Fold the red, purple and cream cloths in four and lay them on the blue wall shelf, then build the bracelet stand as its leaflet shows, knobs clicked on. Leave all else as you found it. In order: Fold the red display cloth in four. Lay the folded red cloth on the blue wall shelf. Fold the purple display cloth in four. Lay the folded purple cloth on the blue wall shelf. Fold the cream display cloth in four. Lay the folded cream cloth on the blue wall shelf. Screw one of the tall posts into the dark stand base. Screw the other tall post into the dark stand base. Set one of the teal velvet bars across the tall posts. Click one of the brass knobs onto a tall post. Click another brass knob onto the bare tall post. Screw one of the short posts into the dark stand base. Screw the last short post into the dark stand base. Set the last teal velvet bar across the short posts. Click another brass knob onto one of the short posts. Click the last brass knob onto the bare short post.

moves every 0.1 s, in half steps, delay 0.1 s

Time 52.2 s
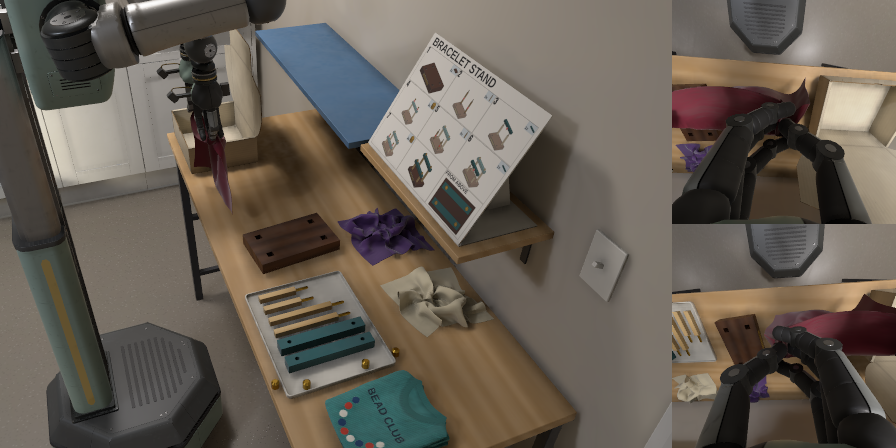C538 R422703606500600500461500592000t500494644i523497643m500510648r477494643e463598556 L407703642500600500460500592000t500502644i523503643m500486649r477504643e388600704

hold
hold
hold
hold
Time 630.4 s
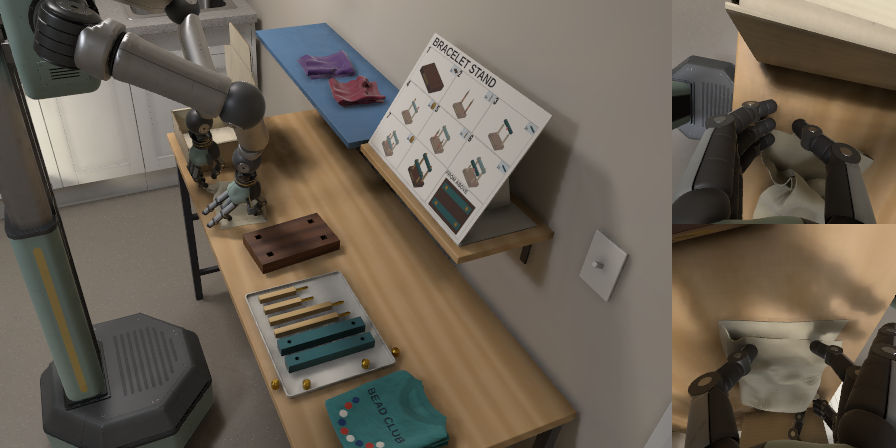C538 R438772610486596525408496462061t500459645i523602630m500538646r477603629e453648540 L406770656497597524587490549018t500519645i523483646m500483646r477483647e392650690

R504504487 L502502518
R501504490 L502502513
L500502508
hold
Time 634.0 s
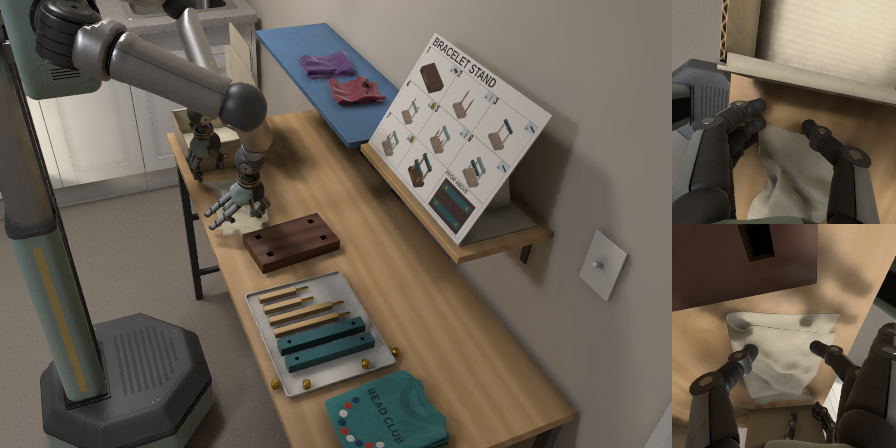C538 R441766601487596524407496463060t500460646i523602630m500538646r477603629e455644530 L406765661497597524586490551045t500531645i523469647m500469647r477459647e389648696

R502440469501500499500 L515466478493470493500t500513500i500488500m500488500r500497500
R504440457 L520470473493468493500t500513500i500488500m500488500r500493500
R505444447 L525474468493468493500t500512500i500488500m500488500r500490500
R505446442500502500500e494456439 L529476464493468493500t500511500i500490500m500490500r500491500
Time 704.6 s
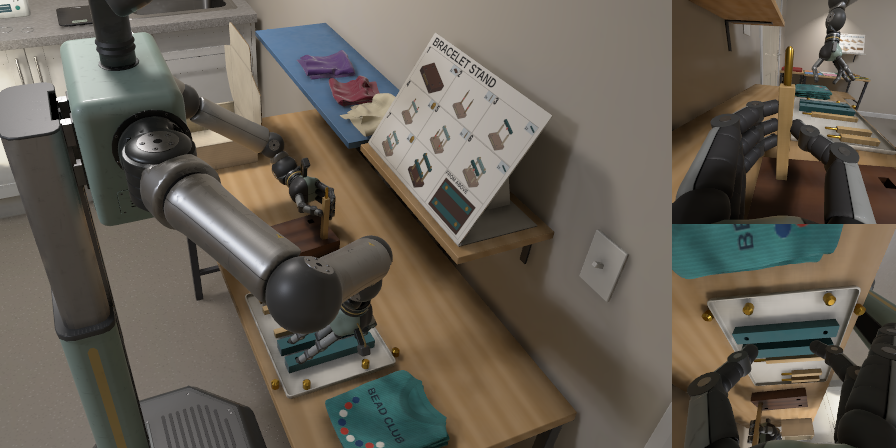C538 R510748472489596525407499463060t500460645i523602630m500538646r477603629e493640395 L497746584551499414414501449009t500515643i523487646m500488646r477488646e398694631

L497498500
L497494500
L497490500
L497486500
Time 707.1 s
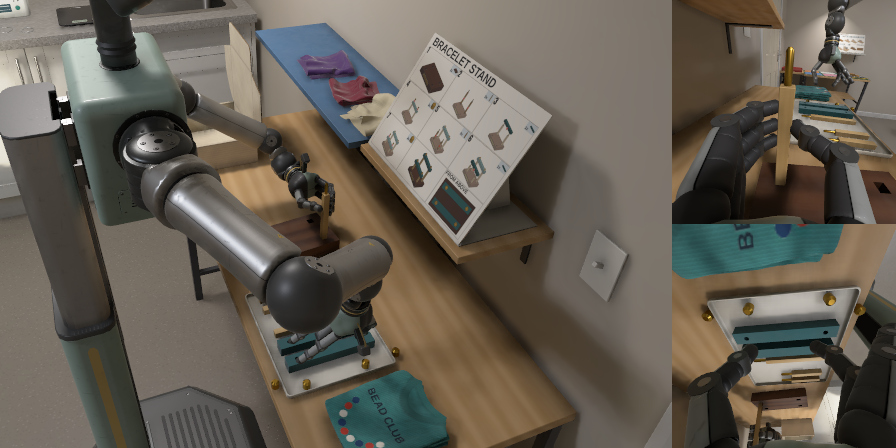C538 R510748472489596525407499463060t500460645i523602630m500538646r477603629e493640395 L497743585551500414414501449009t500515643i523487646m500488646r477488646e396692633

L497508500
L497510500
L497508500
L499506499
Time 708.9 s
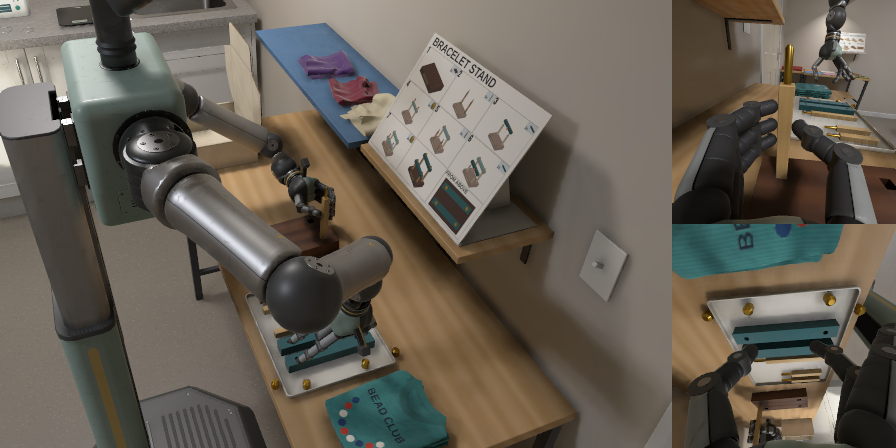C538 R510748472489596525407499463060t500460645i523602630m500538646r477603629e493640395 L497746585551500414414500449018t500519644i523483646m500483646r477484646e398693632

Lt500503501i500497500m500497500
Lt500500501
hold
Lt500499500
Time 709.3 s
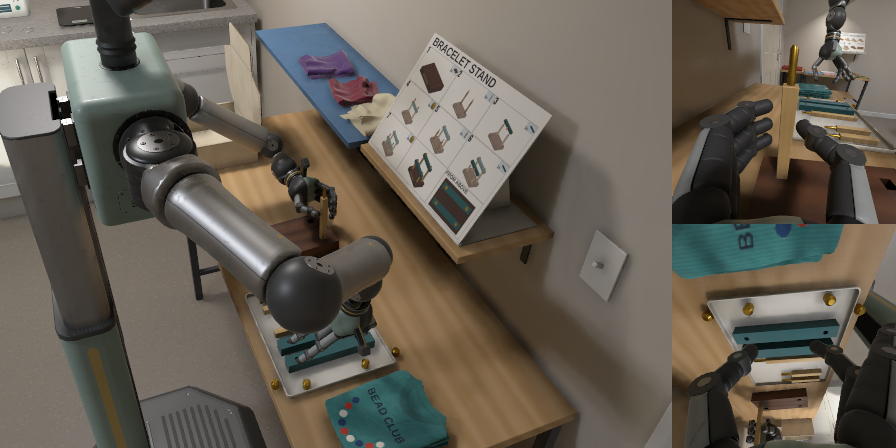C538 R510748472489596525407499463060t500460645i523602630m500538646r477603629e493640395 L497746585551500414414500449026t500523645i523479646m500479646r477479646e398693632

hold
hold
hold
hold
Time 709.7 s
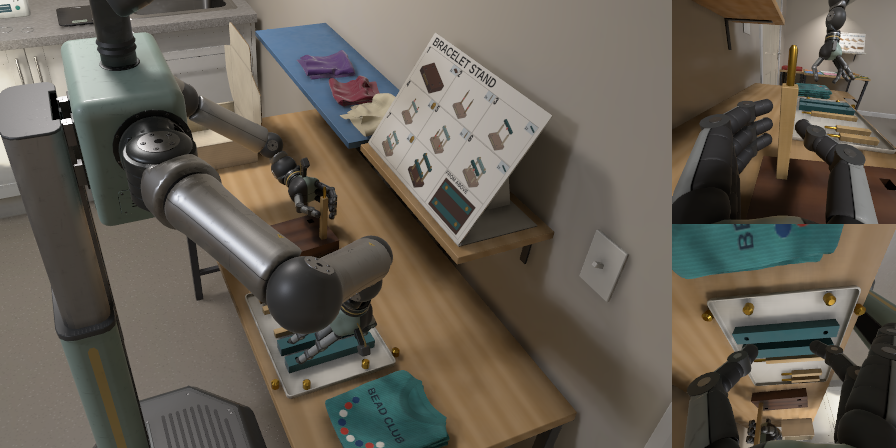C538 R510748472489596525407499463060t500460645i523602630m500538646r477603629e493640395 L497746585551500414414500449026t500522645i523479646m500479646r477479646e398693632

hold
hold
hold
hold
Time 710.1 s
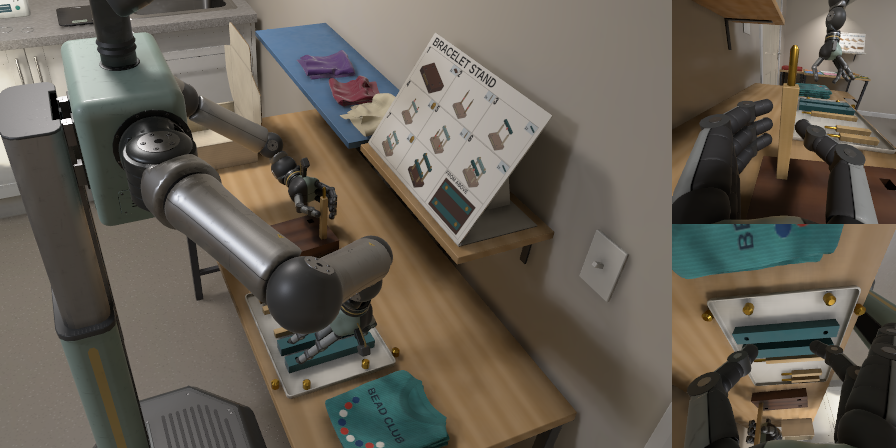C538 R510748472489596525407499463060t500460645i523602630m500538646r477603629e493640395 L497746585551500414414500449026t500522645i523479646m500479646r477479646e398693632

hold
hold
hold
hold
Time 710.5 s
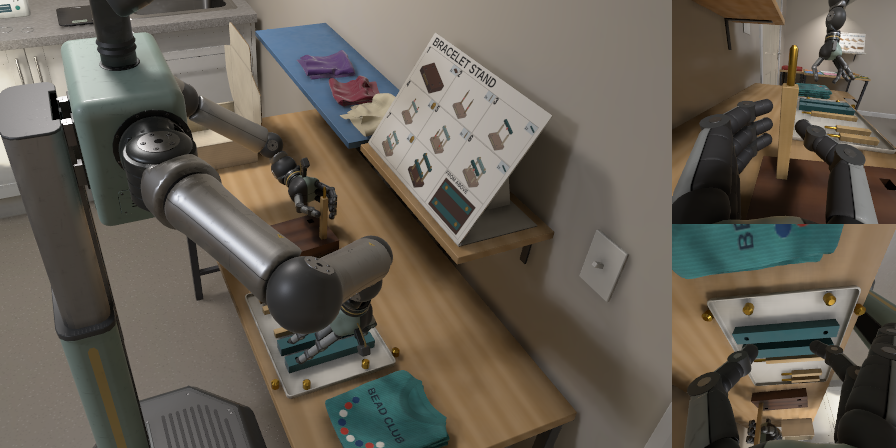C538 R510748472489596525407499463060t500460645i523602630m500538646r477603629e493640395 L497746585551500414414500449026t500522645i523479646m500479646r477479646e398693632

hold
hold
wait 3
L499496499
L499492499
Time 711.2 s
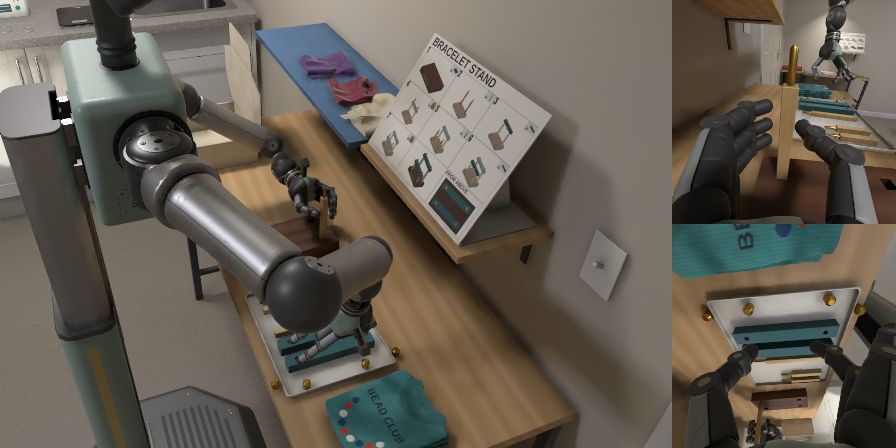C538 R510748472489596525407499463060t500460645i523602630m500538646r477603629e493640395 L497746585551500414414500449026t500522645i523479646m500479646r477479646e398693632

L497488500
L497484500
L499476501
L499470501
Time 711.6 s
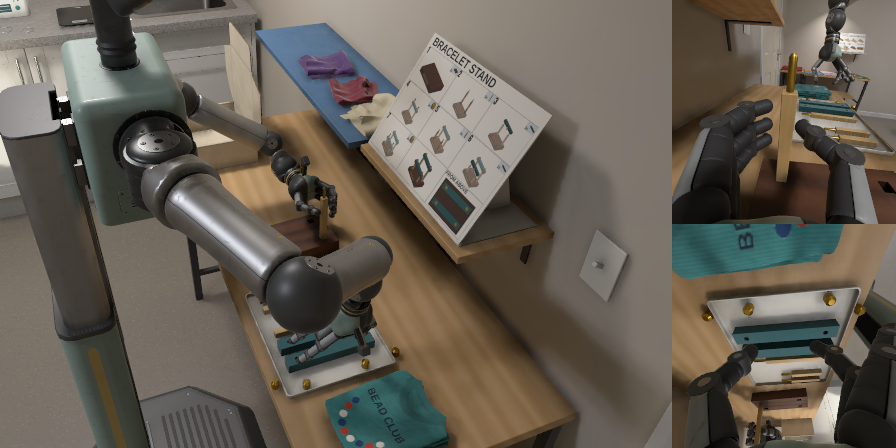C538 R510748472489596525407499463060t500460645i523602630m500538646r477603629e493640395 L497744584551500414414500449026t500522645i523479646m500479646r477479646e396692633

L497468500
L497468500
L497470500
L499470499
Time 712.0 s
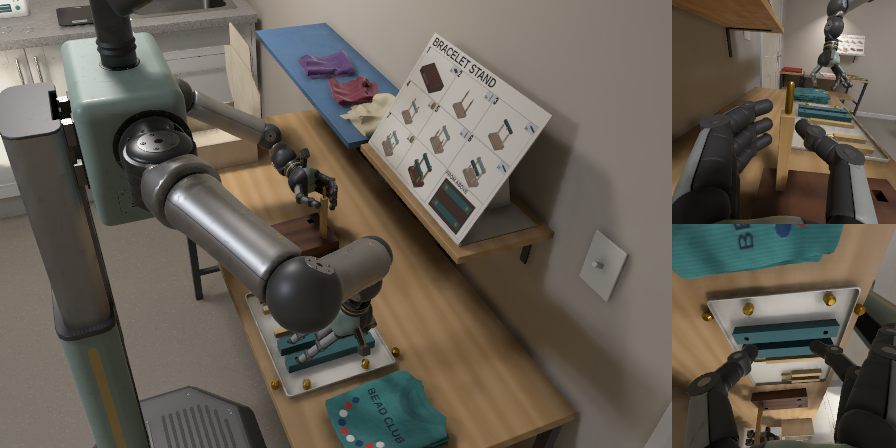C538 R510748472489596525407499463060t500460645i523602630m500538646r477603629e493640395 L497738585551500414414500449026t500522645i523479646m500479646r477479646e393691634

L497474500
L499480501
L497486500
L499490499
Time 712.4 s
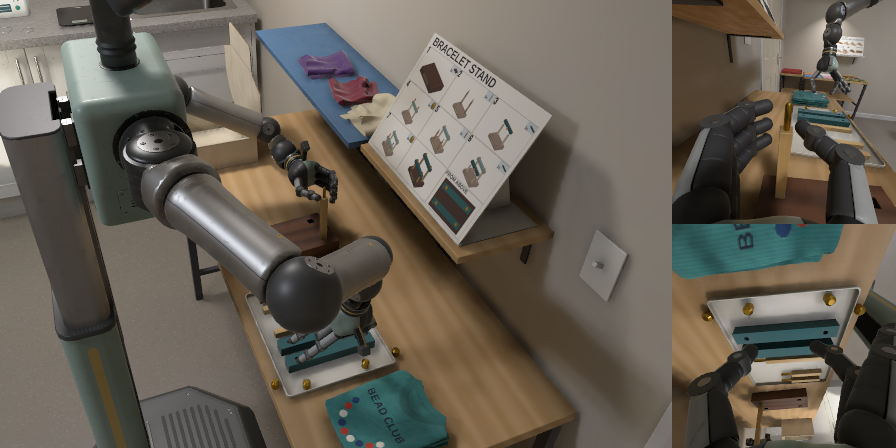C538 R510748472489596525407499463060t500460645i523602630m500538646r477603629e493640395 L497733585551500414414500449026t500522645i523479646m500479646r477479646e391689636

hold
hold
hold
L497500500t500497500i500503500m500502500r500503500
Lt500496500i500504500m500504500r500504500
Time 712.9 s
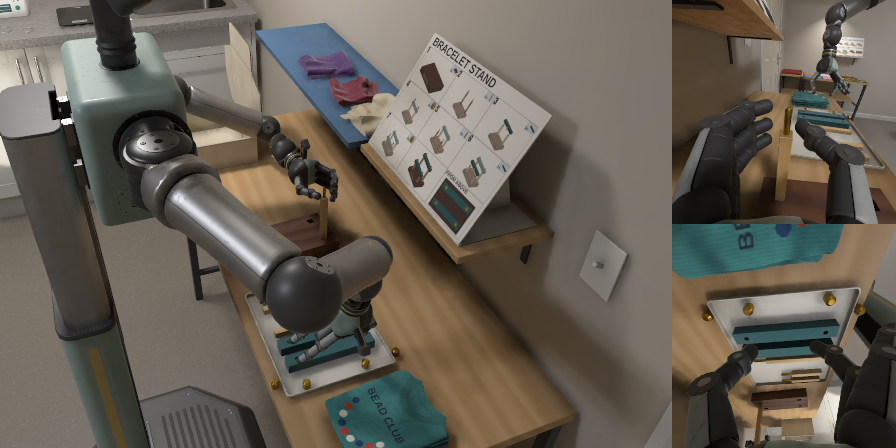C538 R510748472489596525407499463060t500460645i523602630m500538646r477603629e493640395 L497732584551500414414500449026t500522645i523479646m500479646r477479646e391689636

L496502499t500496500i500505500
Lt500496500i500505500m500504500r500504500
Lt500496500i500505500m500504500r500504500
Lt500496500i500505500m500504500r500504500
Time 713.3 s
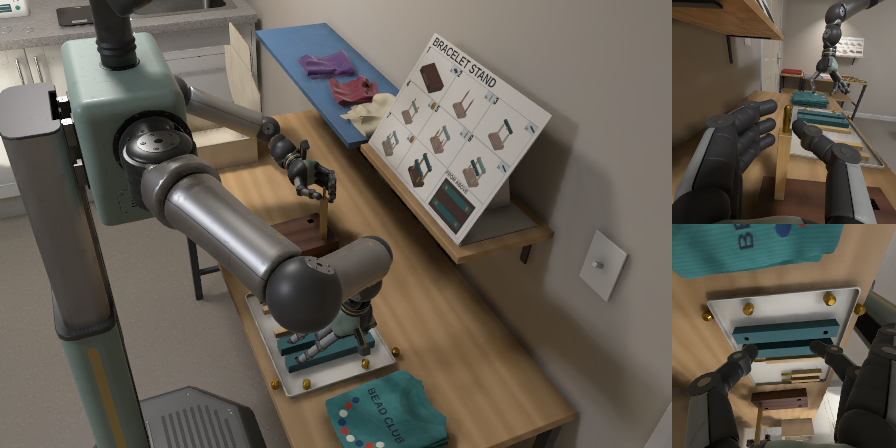C538 R510748472489596525407499463060t500460645i523602630m500538646r477603629e493640395 L497732584551500414414500449017t500518645i523484646m500483646r477484646e391689636

Lt500496500i500505500m500504500r500504500
Lt500496500i500505500m500504500r500504500
Lt500496500i500505500m500504500r500504500
Lt500501500i500505500m500504500r500499500
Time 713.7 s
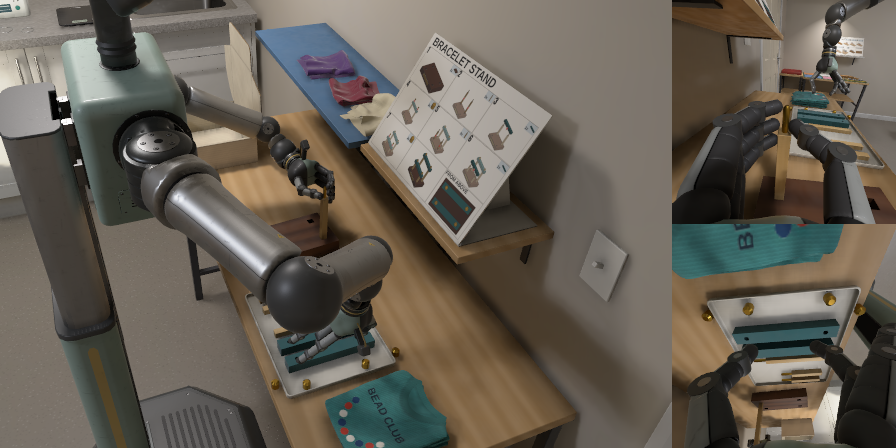C538 R510748472489596525407499463060t500460645i523602630m500538646r477603629e493640395 L497732584551500414414500449009t500514645i523490647m500488646r477487647e391689636

Li500502500m500504500r500499500
Li500500499m500504501
Lm500504501
Lt500493498i500504499m500503499r500504499
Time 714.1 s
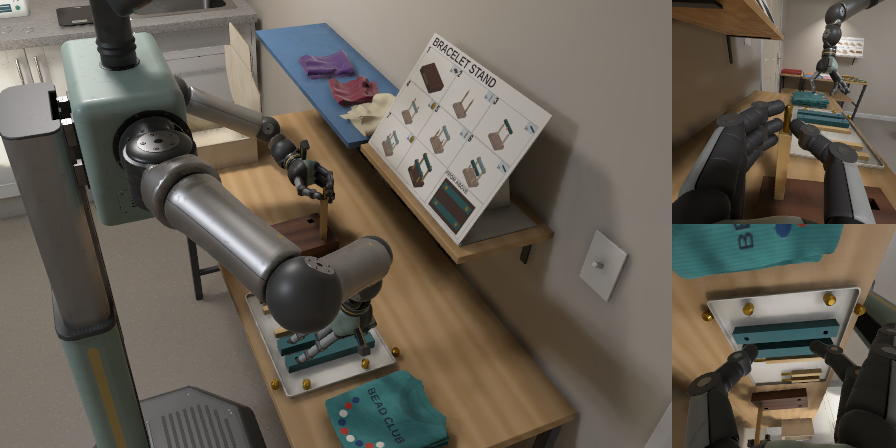C538 R510748472489596525407499463060t500460645i523602630m500538646r477603629e493640395 L497732584551500414414500449006t500516645i523491646m500492647r477486647e391689636

Lt500478489i500512495m500510494r500512495
Lt500466479i500519491m500517490r500519491
Lt500464475i500521489m500520488r500520490
Lt500466476m500520489
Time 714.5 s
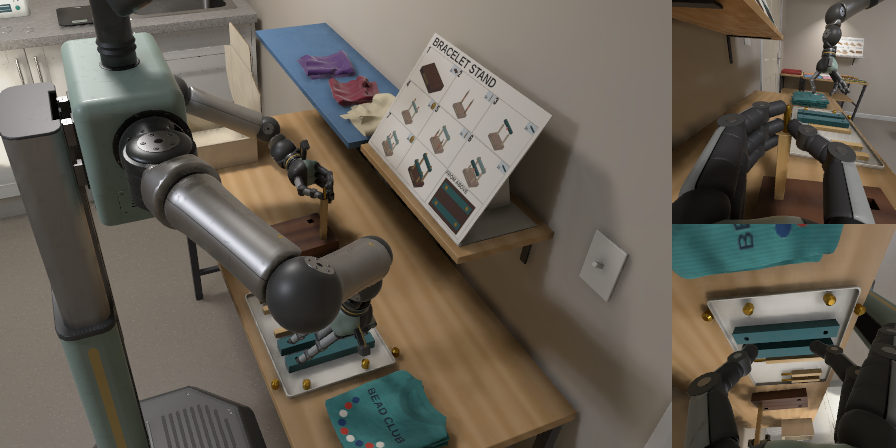C538 R510748472489596525407499463060t500460645i523602630m500538646r477603629e493640395 L497732584551500414414500449001t500512644i523493646m500493646r477489646e391689636

Lt500466477
Lt500472481m500515492
L499500499
hold
L499502499t500472480i500516491
L499504499
L499506499
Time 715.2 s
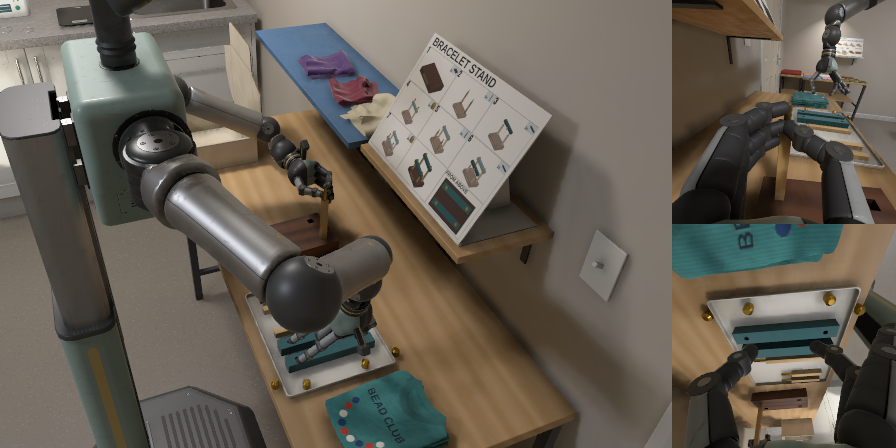C538 R510748472489596525407499463060t500460645i523602630m500538646r477603629e493640395 L497732585551499414414501449000t500507641i523497644m500497644r477490646e391689636

L499508499
L497510497
L497512497
hold
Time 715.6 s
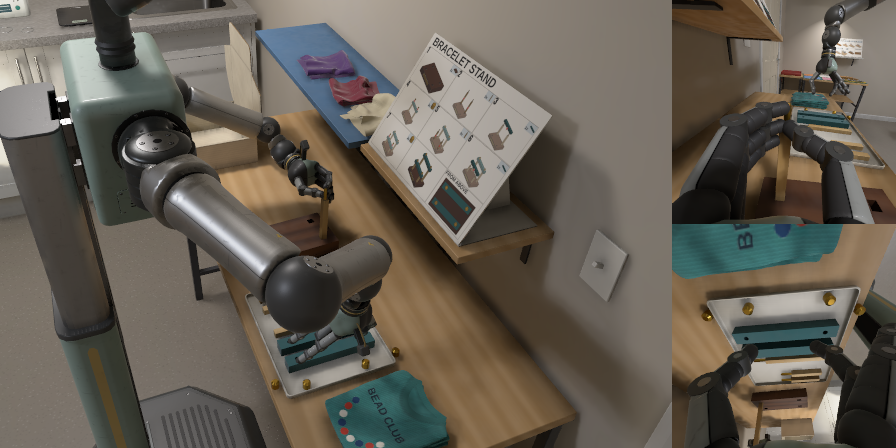C538 R510748472489596525407499463060t500460645i523602630m500538646r477603629e493640395 L497732585551499414414501449000t500507641i523497644m500495645r477490646e391690635

L499512499
hold
R500498500
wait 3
L497508497t500475484i500513493m500514492r500516492
L497504497t500491494i500501498m500502497r500505497
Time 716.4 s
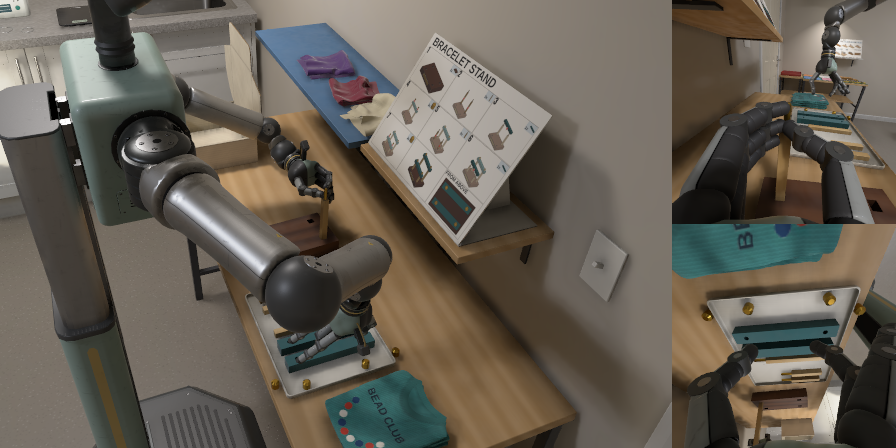C538 R510748472489596525407499463060t500460645i523602630m500538646r477603629e493640396 L497732585551498414414501449000t500507641i523497644m500495645r477490646e392690635

L497500497t500510502i500486501m500487500r500492500
L497496497t500518504i500482502m500483501r500488501
Lt500522505i500480503m500482503r500488501
Lt500520504i500489502m500490502r500493501
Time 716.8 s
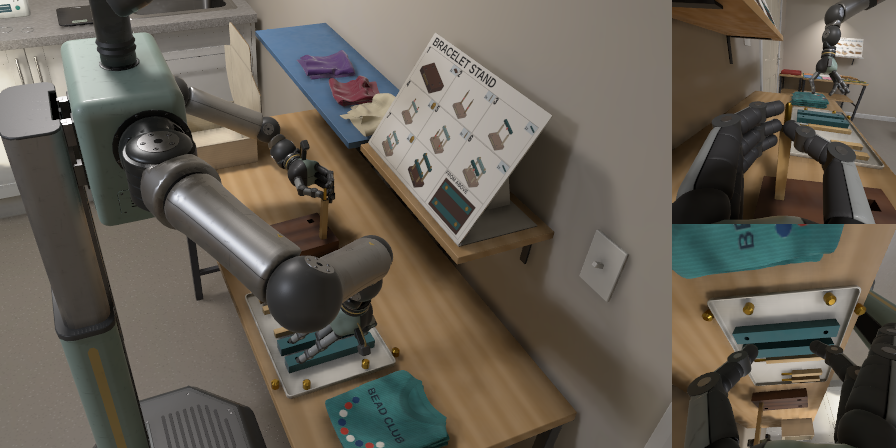C538 R510748472489596525407499463060t500460645i523602630m500538646r477603629e493640395 L497732585551500414414500449007t500511641i523487645m500486645r477484646e391690636

L499496499t500510502m500496501
Lt500501500i500499500
hold
hold
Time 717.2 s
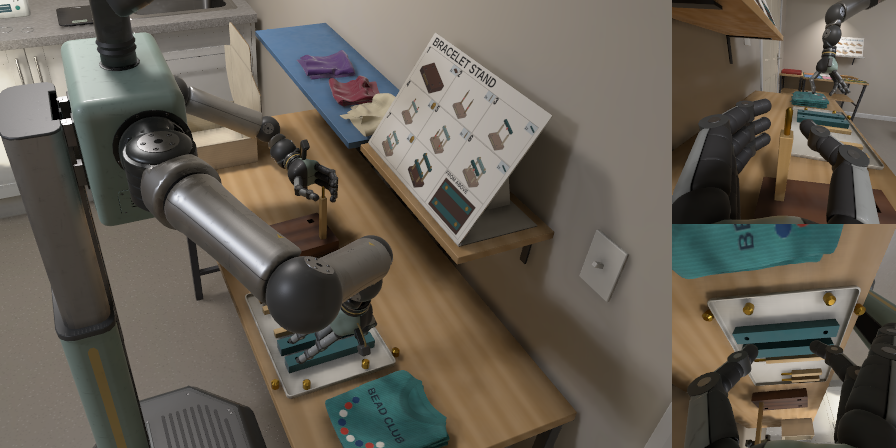C538 R510748472489596525407499463060t500460645i523602630m500538646r477603629e493640395 L497732584551500414414500449033t500528645i523477647m500477647r477477647e390689636

Lt500498500
hold
hold
hold
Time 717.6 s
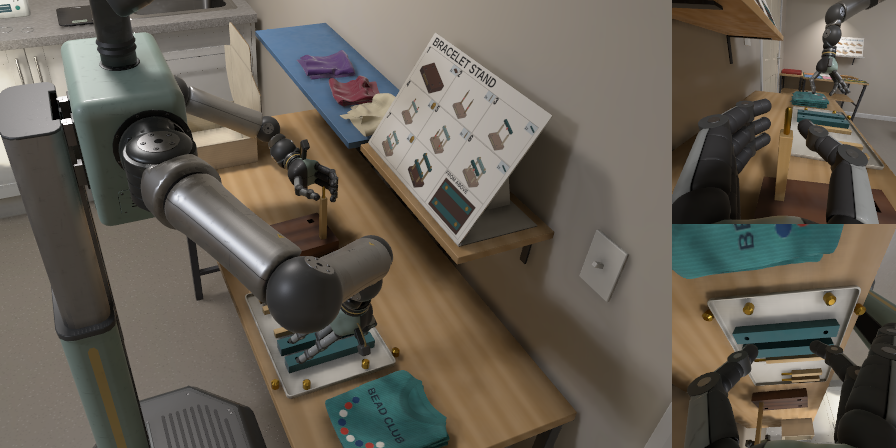C538 R510748472489596525407499463060t500460645i523602630m500538646r477603629e493640395 L497732584551500414414500449031t500525645i523477647m500477647r477477647e390689636

hold
hold
hold
hold
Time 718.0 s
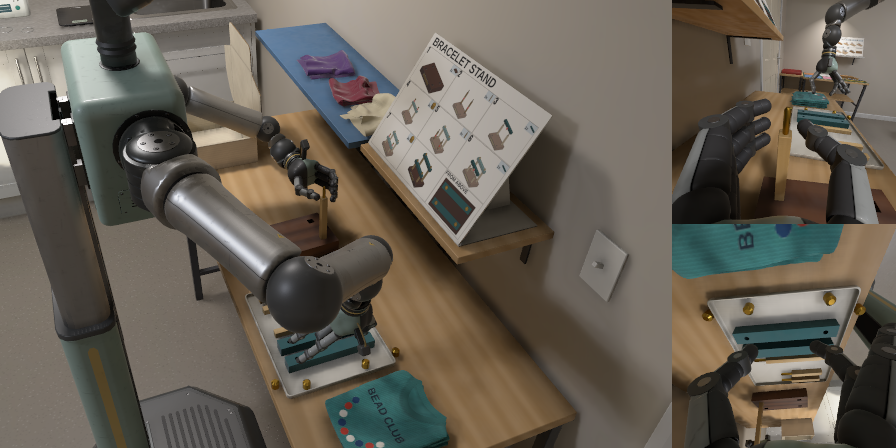C538 R510748472489596525407499463060t500460645i523602630m500538646r477603629e493640395 L497732584551500414414500449030t500525645i523477647m500477647r477477647e390689636

hold
hold
hold
hold
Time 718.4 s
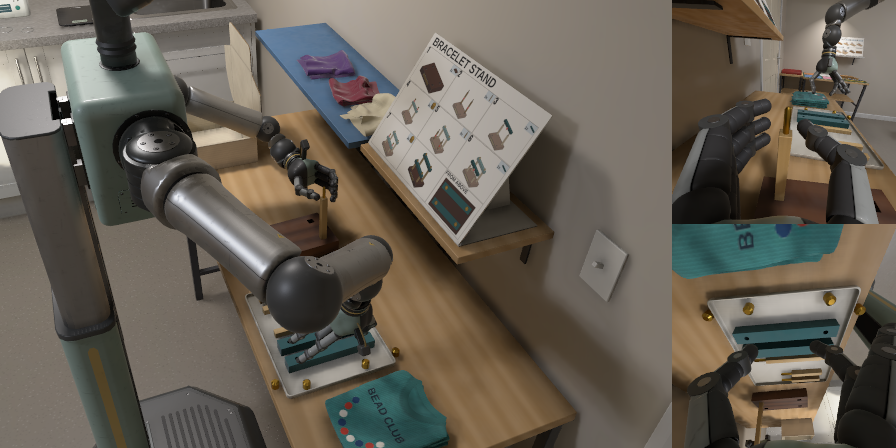C538 R510748472489596525407499463060t500460645i523602630m500538646r477603629e493640395 L497732584551500414414500449030t500525645i523477647m500477647r477477647e390689636

hold
hold
hold
L497500500t500497500i500503500m500504500r500503500
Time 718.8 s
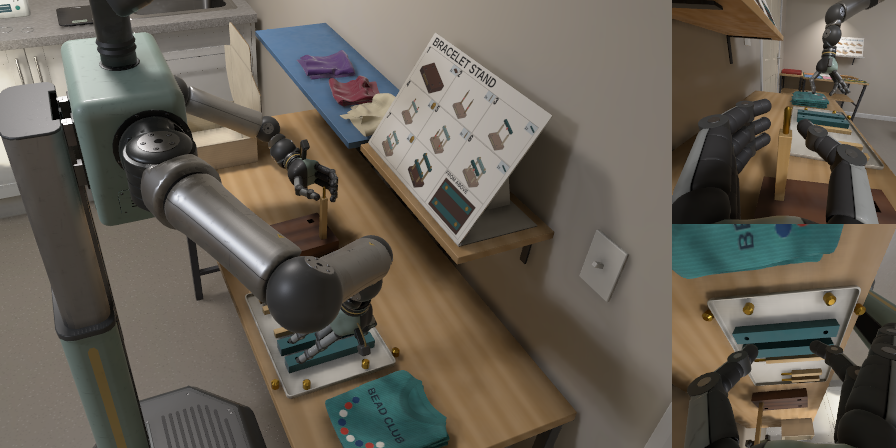C538 R510748472489596525407499463060t500460645i523602630m500538646r477603629e493640395 L497732584551500414414500449030t500525645i523477647m500477647r477477647e390689636

L497504500t500496499i500502499m500503499r500502499
L499508499t500483494i500509497m500509497r500509497
L499510499t500498500i500502500m500502500r500502500
L499514499t500492497i500504499m500505499r500504499
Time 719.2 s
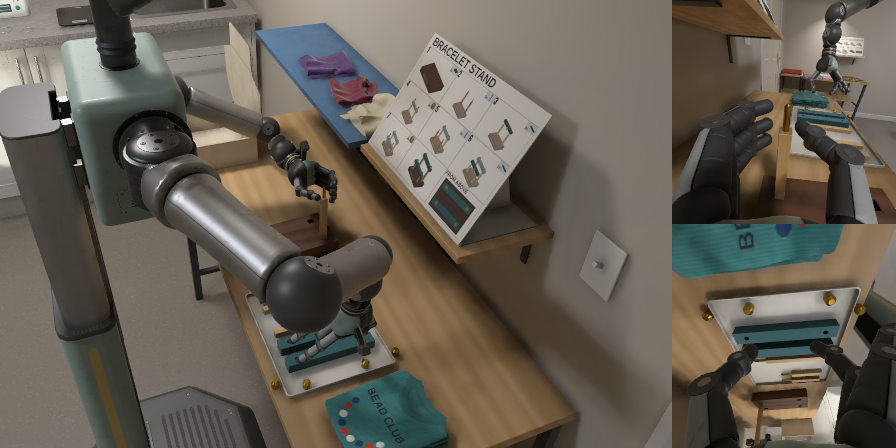C538 R510748472489596525407499463060t500460645i523602630m500538646r477603629e493640395 L497733584551500414414500449021t500520644i523480646m500481646r477480646e391690635

L499518499t500483493i500509498m500510497r500509498
L499516499t500504502i500499501m500498501r500499501
L497514500t500508504
L497512500t500510503i500495502m500497501r500496501
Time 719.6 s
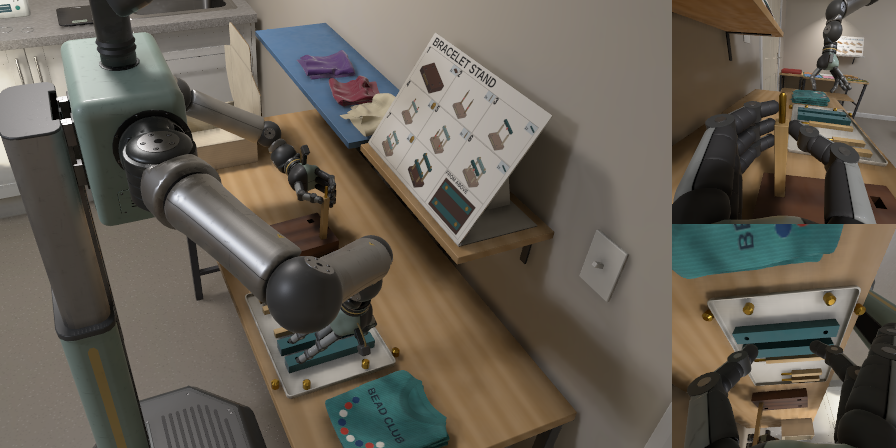C538 R510748472489596525407499463060t500460645i523602630m500538646r477603629e493640395 L497736584551500414414501449012t500513642i523485645m500483646r477484645e393691634

Lt500506502r500498501
L499500499t500502500i500499500
hold
Lt500499500
hold
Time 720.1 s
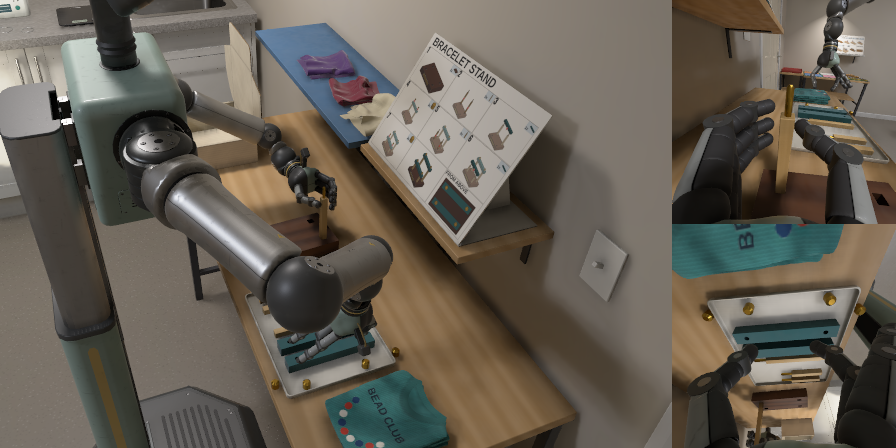C538 R510748472489596525407499463060t500460645i523602630m500538646r477603629e493640395 L497738584551500414414500449023t500521645i523481646m500481647r477481647e393691634

Lt500498500i500501500m500502500r500503500
Lt500495500i500505500m500505500r500506500
Lt500494500r500506500
Lt500494500i500505500m500505500r500506499
Lt500494500i500505500m500505500r500506499
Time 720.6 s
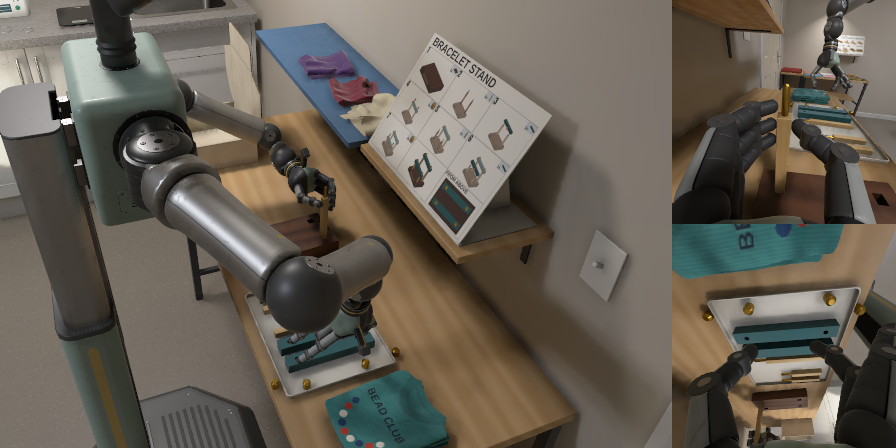C538 R510748472489596525407499463060t500460645i523602630m500538646r477603629e493640395 L497738584551500414414500449015t500517645i523485646m500485647r477485647e393691634

Lt500500499i500505500m500501499r500501499
Lt500500499i500505500m500500499
Li500505500
Lt500497499i500500499m500501500
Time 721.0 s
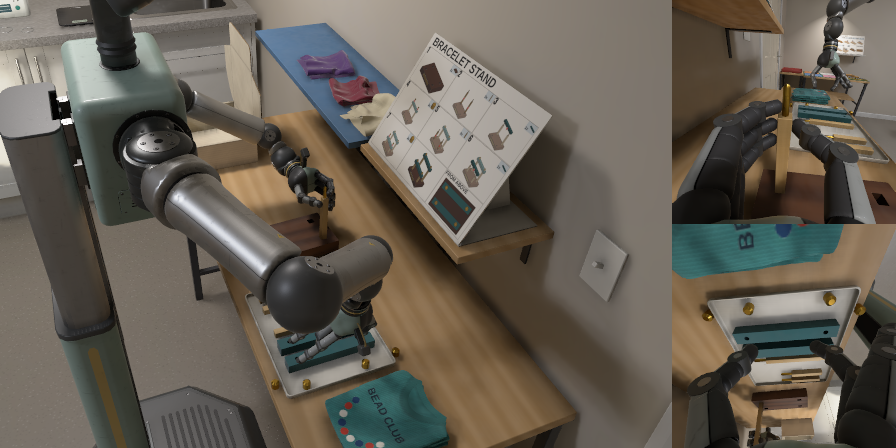C538 R510748472489596525407499463060t500460645i523602630m500538646r477603629e493640395 L497738584551500414414500449014t500517645i523490647m500485646r477486647e393691634

Lt500483493i500506497m500508497r500509497
Lt500469483i500514493m500516494r500516494
Lt500462475i500521490m500521490r500522490
hold
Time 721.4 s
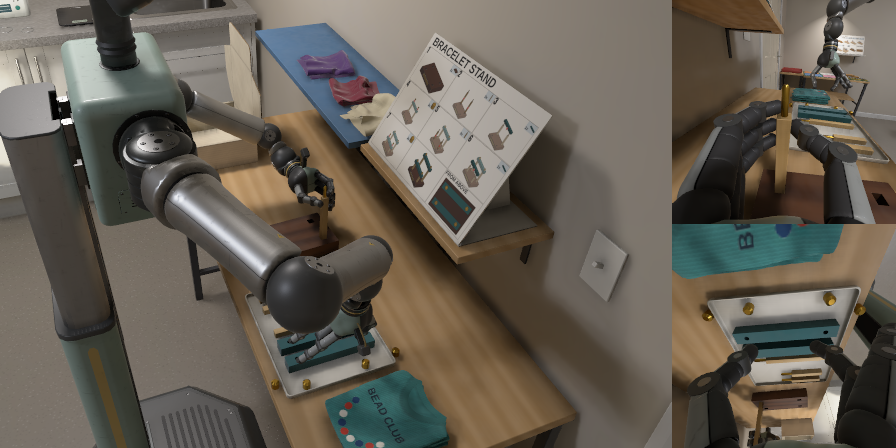C538 R510748472489596525407499463060t500460645i523602630m500538646r477603629e493640395 L497738584551500414414500449010t500514644i523490646m500486646r477487646e393691634

Lt500465476i500521489m500522490
Lt500465477r500522490
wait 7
L497500500
hold
L499502499
L499504499
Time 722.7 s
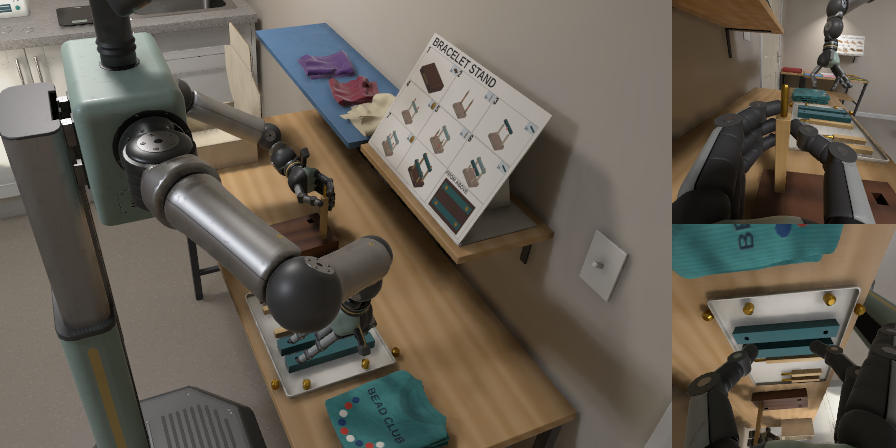C538 R510748472489596525407499463060t500460645i523602630m500538646r477603629e493640395 L497738584551500414414501449009t500513644i523490646m500486646r477487646e393691634

L497506500
L497508500
L497510500
L497512500
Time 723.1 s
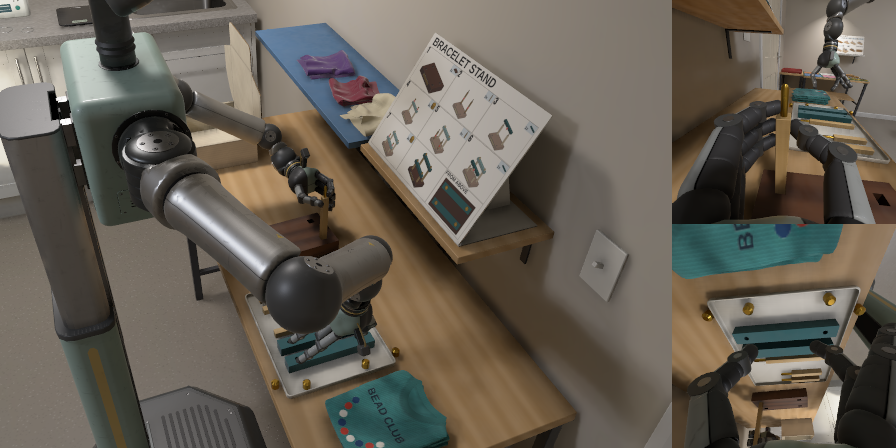C538 R510748472489596525407499463060t500460645i523602630m500538646r477603629e493640395 L497738584551499414414501449009t500513644i523490646m500486646r477487646e394691634

L496514502
L496516502
L496518502
L496520502t500465476i500520490m500521491r500521490
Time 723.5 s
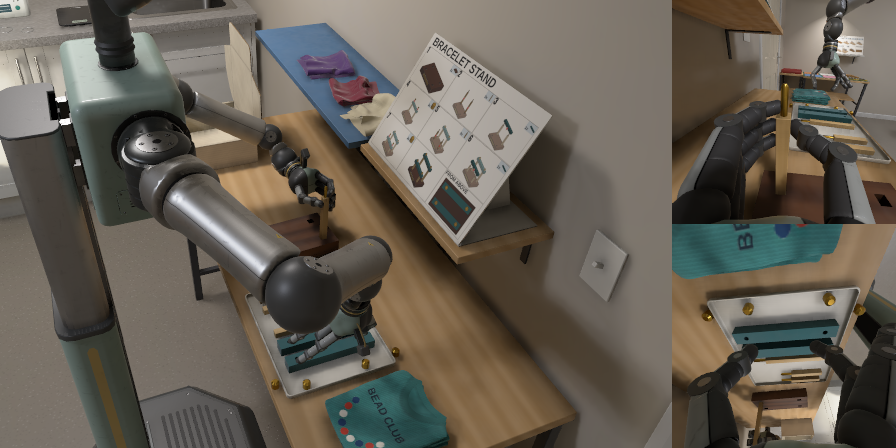C538 R510748472489596525407499463060t500460645i523602630m500538646r477603629e493640396 L497738584551499414414501449009t500513644i523490646m500486646r477487646e394691634

hold
L494520503
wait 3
L494522503
hold
L493524502
L493526502
L494528503
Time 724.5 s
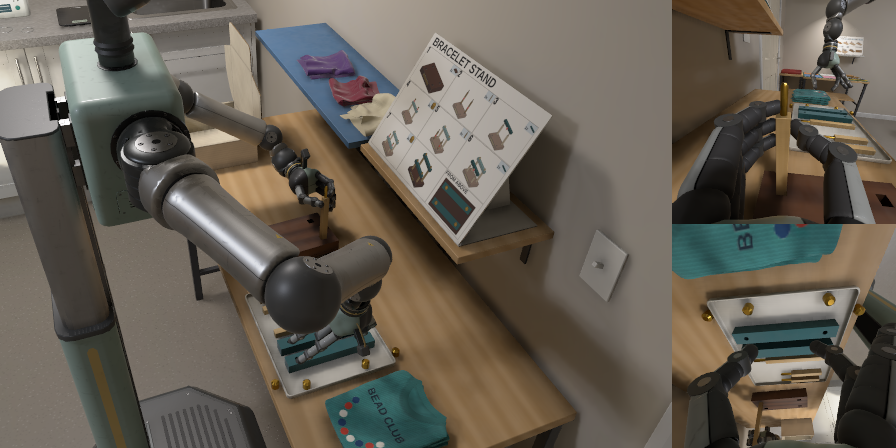C538 R510748472489596525407499463060t500460645i523602630m500538646r477603629e493640396 L498738584551499414414502449009t500513644i523490646m500486646r477488646e395692633

L494530503
hold
L494530503
hold
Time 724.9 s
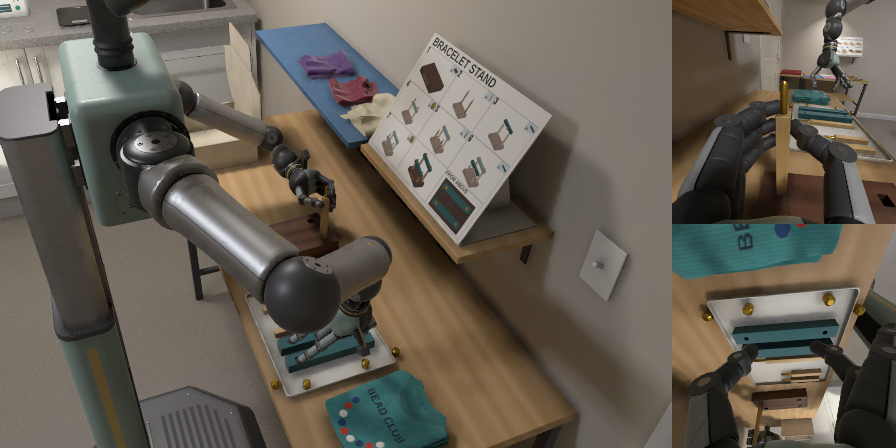C538 R510748472489596525407499463060t500460645i523602630m500538646r477603629e493640396 L498739584551498414414502449009t500513644i523490647m500486646r477488646e396692633

hold
L492532503
hold
L494534503
hold
L492536503
L493538504
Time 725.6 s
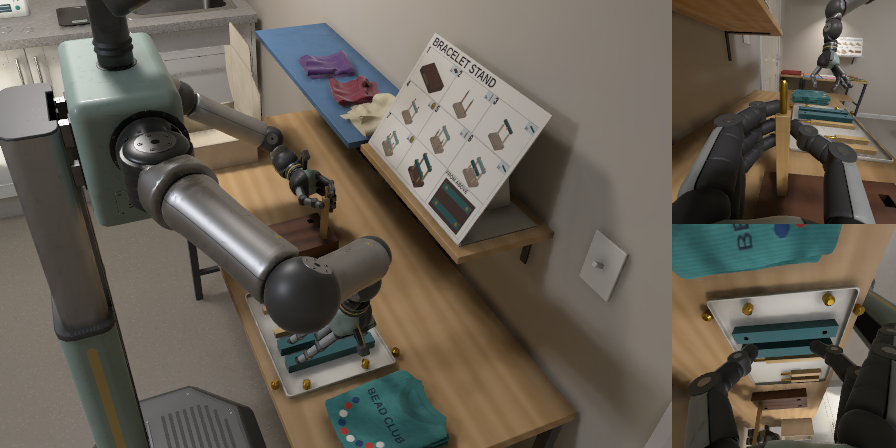C538 R510748472489596526407499463060t500460645i523602630m500538646r477603629e493640396 L498739584551498414414502449009t500513644i523490647m500486646r477488646e396692633

hold
L492538503
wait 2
L493540504
hold
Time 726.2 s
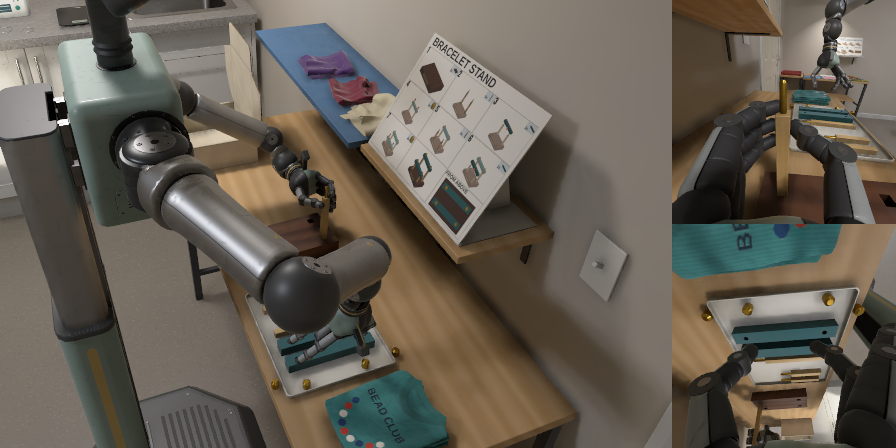C538 R510748472489596526407499463060t500460645i523602630m500538646r477603629e493640396 L498739584551497414414503449009t500513644i523489647m500486646r477488646e396692633

L492542503
L493544504
hold
hold
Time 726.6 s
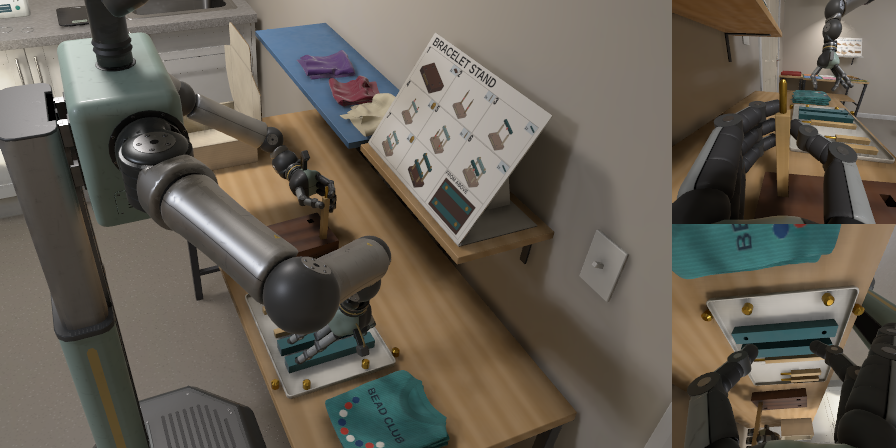C538 R509748472489596526407499463060t500460645i523602630m500538646r477603629e493640396 L498739584551497414414503449009t500513643i523489647m500486646r477488646e397692633

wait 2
L493542504
L493538504
L493534504
L493528504
L492522503
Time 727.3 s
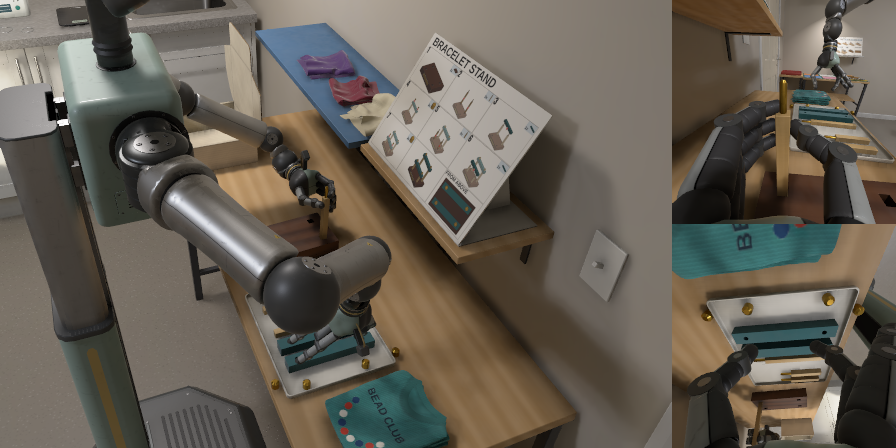C538 R510748472489596526407499463060t500460645i523602630m500538646r477603629e493640396 L498739584551498414414503449009t500513643i523489647m500486646r477488646e396692633

L493516504
L493510504
L493506502
L494504503
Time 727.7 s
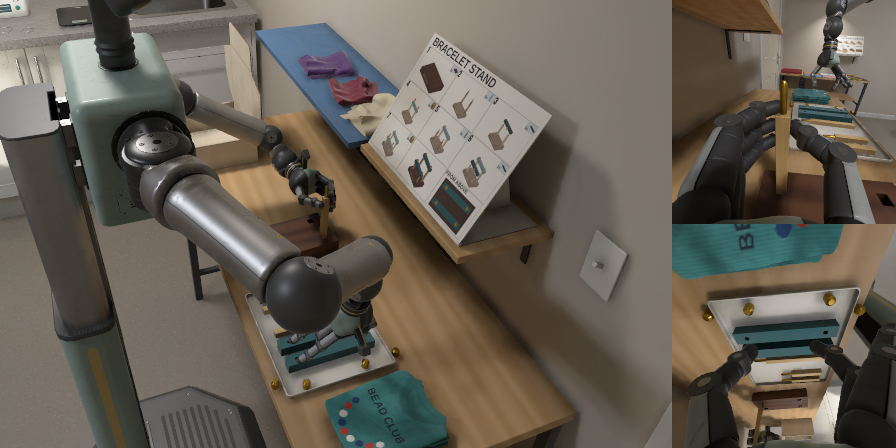C538 R510748472489596525407499463060t500460645i523602630m500538646r477603629e493640396 L498739584551499414414502449009t500513643i523490647m500486646r477487646e395692633

L494502503
hold
L496500502
hold
hold
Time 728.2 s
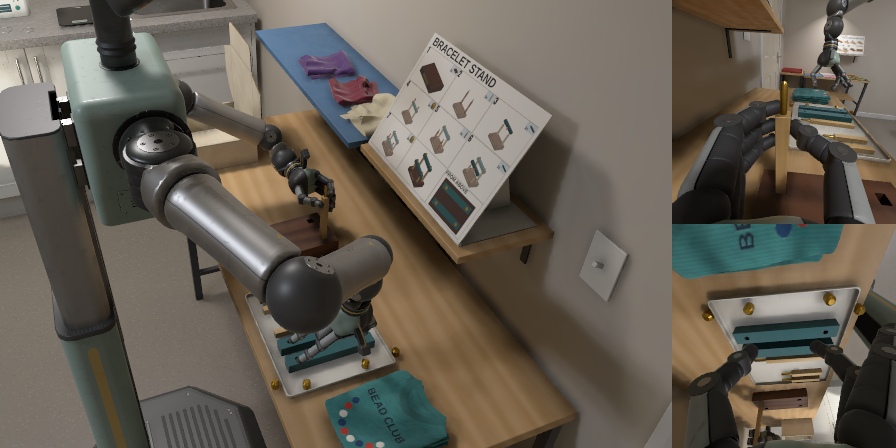C538 R510748472489596525407499463060t500460645i523602630m500538646r477603629e493640395 L497739584551500414414501449009t500513643i523490646m500486646r477487646e394692634

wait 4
L497498500
L497494500
hold
L499494499
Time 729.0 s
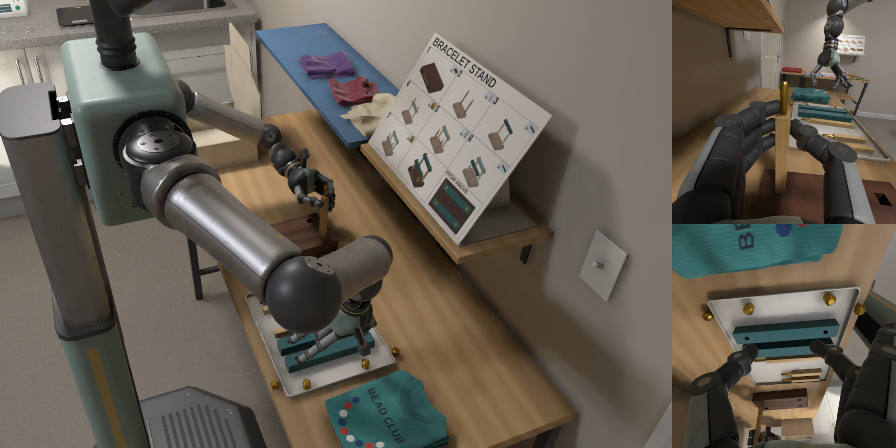C538 R510748472489596525407499463060t500460645i523602630m500538646r477603629e493640395 L497739584551500414414501449009t500513643i523490646m500486646r477487646e393692634

hold
hold
hold
L497500500t500467479i500519490m500520491r500521490
L497502500t500472484i500516493m500517493r500518493
